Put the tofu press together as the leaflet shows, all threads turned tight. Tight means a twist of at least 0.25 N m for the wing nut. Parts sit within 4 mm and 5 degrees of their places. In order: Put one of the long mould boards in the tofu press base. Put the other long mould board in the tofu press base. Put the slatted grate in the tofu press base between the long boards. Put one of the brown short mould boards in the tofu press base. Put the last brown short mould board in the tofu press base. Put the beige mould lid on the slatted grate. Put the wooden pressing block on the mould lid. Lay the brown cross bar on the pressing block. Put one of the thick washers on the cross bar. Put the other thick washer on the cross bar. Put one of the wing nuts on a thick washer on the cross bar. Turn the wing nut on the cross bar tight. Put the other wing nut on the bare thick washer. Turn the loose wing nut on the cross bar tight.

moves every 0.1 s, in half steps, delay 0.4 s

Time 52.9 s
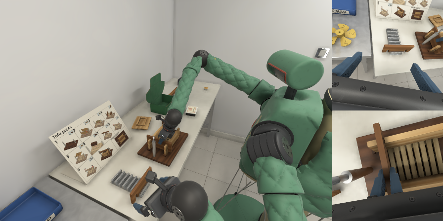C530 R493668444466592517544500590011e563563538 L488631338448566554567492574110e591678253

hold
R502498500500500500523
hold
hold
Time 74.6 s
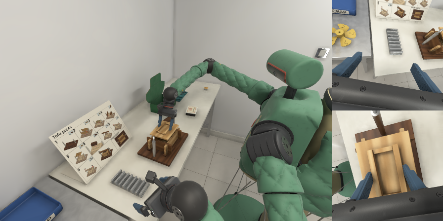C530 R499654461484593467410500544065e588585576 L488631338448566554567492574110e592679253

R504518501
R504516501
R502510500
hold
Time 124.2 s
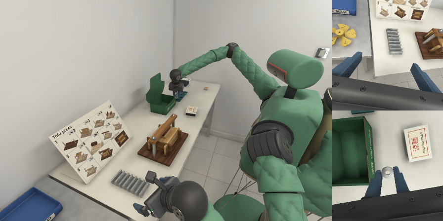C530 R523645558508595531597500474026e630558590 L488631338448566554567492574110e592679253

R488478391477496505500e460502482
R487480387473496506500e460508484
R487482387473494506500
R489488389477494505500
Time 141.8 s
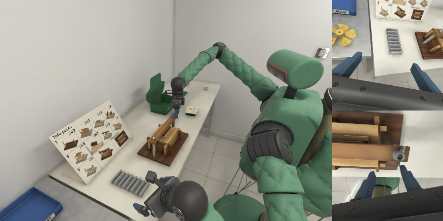C530 R519643482500600501517499599054e600556573 L488631338448566554567492574110e592679253

R512498556500486502500
R549498538500484502500
R572498505500484502500e535498524
R575498473500486500500e517490507
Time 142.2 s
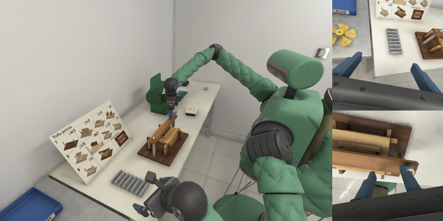C530 R508643482501600500506500600053e594559570 L487631338448566554567492574110e591678253

R552498451500486498500
R516498446500486498500
R476498458500486500500
R444498481500486500500
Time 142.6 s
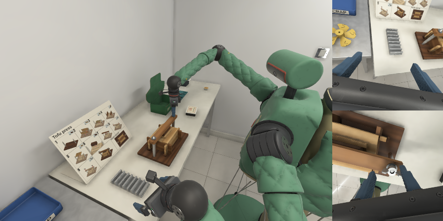C530 R516643489499600500495500600054e603560577 L488631338448566554567493574110e592679253

R439498515500486500500
R449498541498486500500
R486498554498486502500e513516518
R522498554500486502500
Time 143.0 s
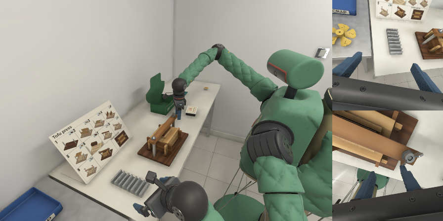C530 R519643479500600500484500599054e598559574 L488631338448566554567492574110e592679253

R560496531502486502500
R580498504502486500500
R573498475500486500500
R545498454500486500500
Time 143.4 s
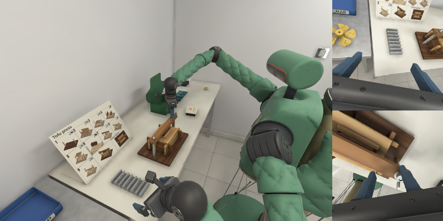C530 R510644486501600499474501597053e597563574 L487631338448566554567492574110e592678253

R500498449500486498500e458494469
R462498458500486498500
R437498486498486498500
R435498514498486500500
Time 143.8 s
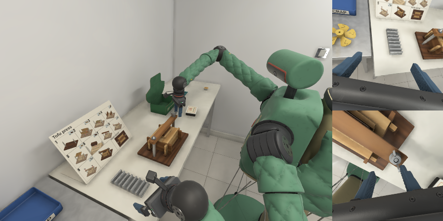C530 R523644487499600500464500593055e605563580 L488631338448566554567493574110e592679253

R461498541500486502500
R498498556500486502500
R539498550500486502500
R570498533500486502500e549502534
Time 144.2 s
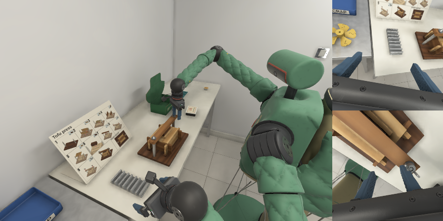C530 R517644480501600500454500589053e597563574 L487631338448566554567492574110e592679253

R578498504500486500500e537494522
R562496475500486500500
R525498453500486498500
R486500447500486498500
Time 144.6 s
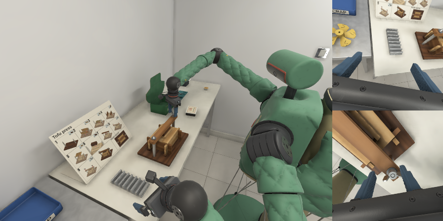C530 R515644489500600500445500583054e601567579 L488631338448566554567492574110e592679253

R451500462500486500500
R433498488500486500500
R444498520500486500500
R471498546500486500500e503516509
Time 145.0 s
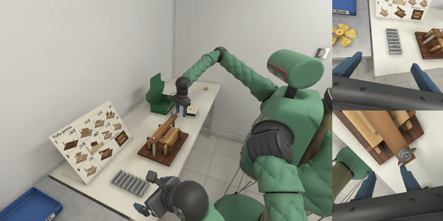C530 R526644486500600500436500577054e605565581 L488631338448566554567492574110e592679253

R513498559500486502500e534512527
R542498555500488502480e549510536
R520498531500492500500e520508517
R483498507
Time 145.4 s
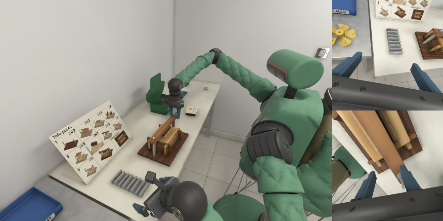C530 R515644483501600500428500570053e597568576 L487631338448566554567492574110e592678253

R477498494500500500500
R491498495
hold
hold
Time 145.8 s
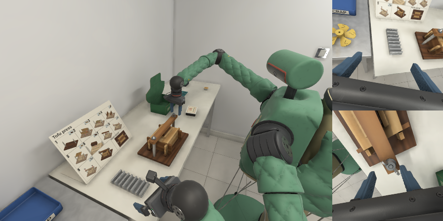C530 R518644493500600500422500563046e604569582 L488631338448566554567493574110e592679253

hold
hold
hold
hold
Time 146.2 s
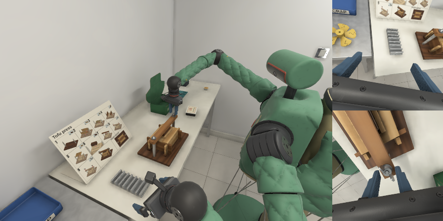C530 R514645492500600500422500563033e602570581 L487631338448566554567492574110e592679253

hold
R504510501
R504520499500500500466
R504516499
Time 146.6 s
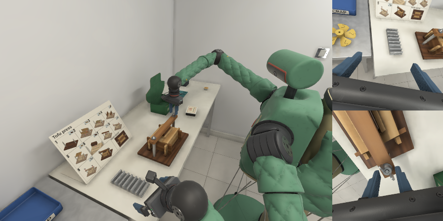C530 R514645492500600500422500563033e602570581 L488631338448566554567492574110e592679253

hold
hold
R504498501500506500500
R504498501500538500500
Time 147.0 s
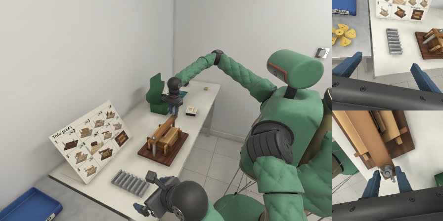C530 R515647492500600500422500563033e602571581 L488631338448566554567492574110e592679253

R504498501500574500500e496480489
R504498501500592500500
R504498501500594500500
R504498501500592500500e494472483
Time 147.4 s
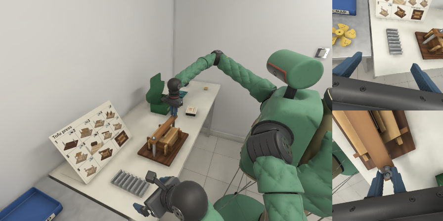C530 R515648492500600500423500564019e602571581 L488631338448566554567492574110e592679253

R504498501500590500500
R504498501500594500500
R502498500500592500500e493472481
R502498500500594500500
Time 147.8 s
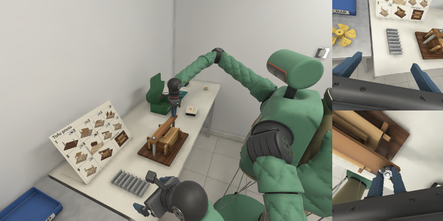C530 R515648492500600500475500597019e602566580 L488631338448566554567492574110e592679253

R502498500500592500500
R502496500500592500500e494466475
R502496500500590500500
R502496498500578500500
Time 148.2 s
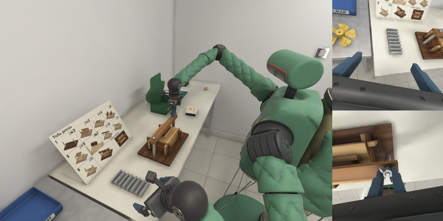C530 R515648492500600500542500591019e603559577 L488631338448566554567492574110e592679253

R502496500500560500500
R502496500500536500500
hold
R502496500500508500500
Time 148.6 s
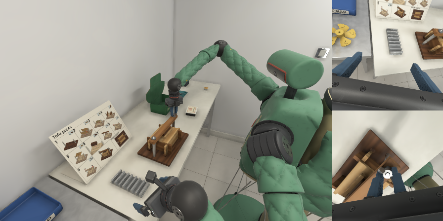C530 R515648492500600500590500543020e603551573 L488631338448566554567492574110e592679253

hold
hold
R502496500500504500520
hold
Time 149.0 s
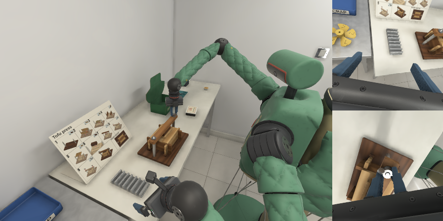C530 R515648492500600500598500519020e603549571 L488631338448566554567492574110e592679253

hold
hold
hold
hold
R504466501
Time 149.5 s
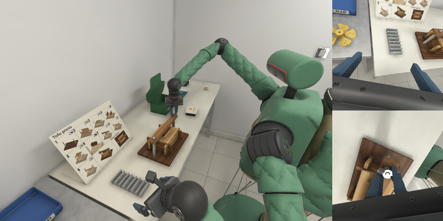C530 R515648492500600500598500518028e603549571 L488631338448566554567492574110e592679253

R504440503
R504442515500498502500
R507462531502496500500
R511480560506492501500e530496517
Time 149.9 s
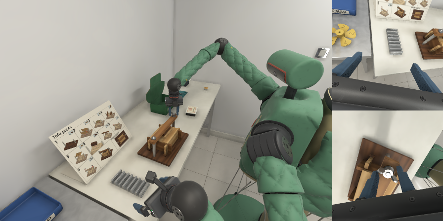C530 R515648492500600500599500516040e603548571 L488631338448566554567492574110e592679253

R513492587510488502494e539500524
R517502604516488504500e542504527
R518508610521486507500e543502525
R517510612525486508500e541500520
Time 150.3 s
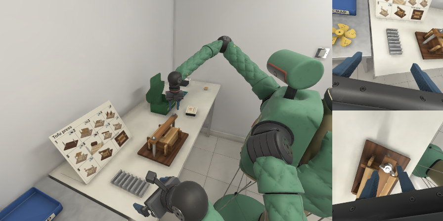C530 R515637495500600501598500518040e609545572 L488631338448566554567492574110e592679253

R514510609525486508500e538502518
R514514609523486508500e541508522
R514514605517486507500e542516527
R516516608512486504500e548524532
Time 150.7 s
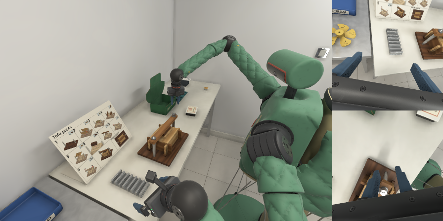C530 R518638516496599511596500527034e620545578 L488631338448566554567492574110e592678253

R516516606506486503500e549532534
R517518604504486503500e552558546
R517518602502488500500e551574550
R518520606500488500500e553564540
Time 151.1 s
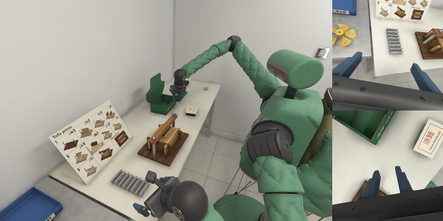C530 R521641540489596526593500537034e631546584 L488631338448566554567492574110e592679253

R517520602500486500500e548544528
R517518600502486500500e543536523
R517518602502486500500e541542522
R515518601500486502500e544566529
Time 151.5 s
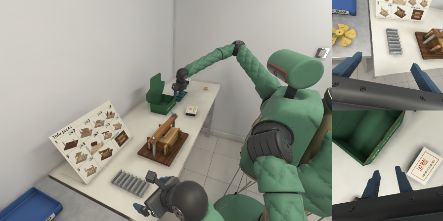C530 R524645562486595527589500546034e644558593 L488631338448566554567492574110e592679253

R517520602500486502500e539566526
R517520602500488500500e532544517
R515518599500488500500e523530510
R517520598496486497500e515530508
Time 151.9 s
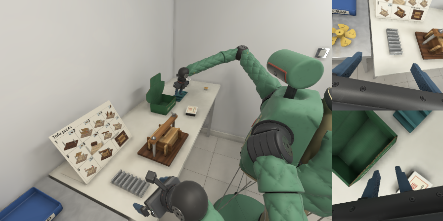C530 R527650585483595526583500555034e656567599 L488631338448566554567492574110e592679253

R519520598493486493500e507526507
R519520600489486490500e495522505
R519522600486486486500
R521520598484486483500
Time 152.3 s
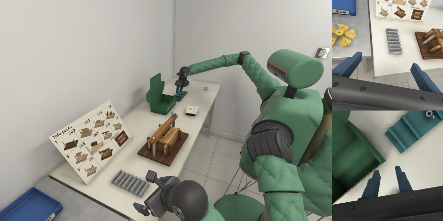C530 R530655607481595523577500563034e665578603 L488631338448566554567492574110e592679253

R522520594485488481500
R522518596486488484500
R520518596488486486500e444522498
R516516581493488491500e452518497
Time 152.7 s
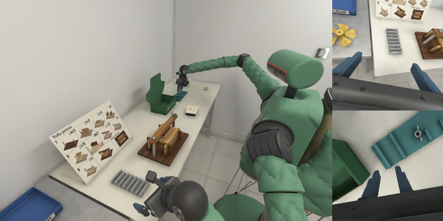C530 R534660629487598513570500571034e665583604 L488631338448566554567492574110e592679253

R513510561499492496500e464516499
R509502534
hold
R502496500
